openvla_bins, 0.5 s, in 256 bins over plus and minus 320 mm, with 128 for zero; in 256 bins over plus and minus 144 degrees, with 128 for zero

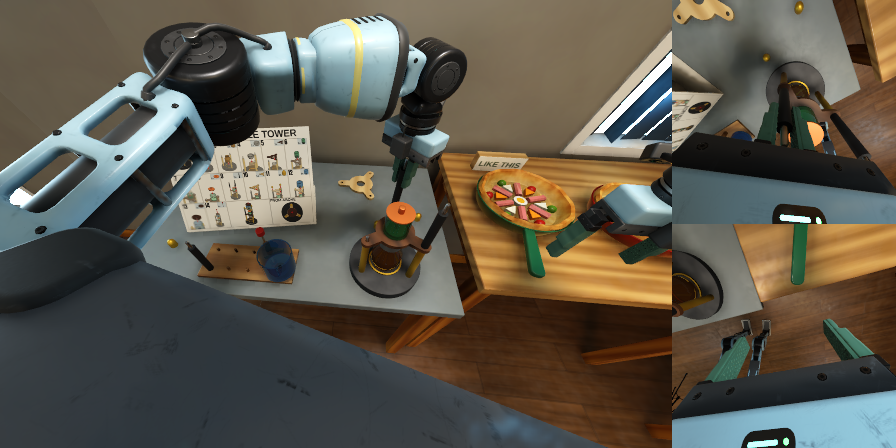R 418 45 364, 0 62 78, 99 9 -7, 104. L 146 -100 501, 0 62 78, 62 61 -49, 17. Base. Head 20 52. Camera 1356, 0 -62 -78

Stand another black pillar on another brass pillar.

128 128 128 128 128 128 241 128 131 131 128 128 128 28 128 128 128 128 128
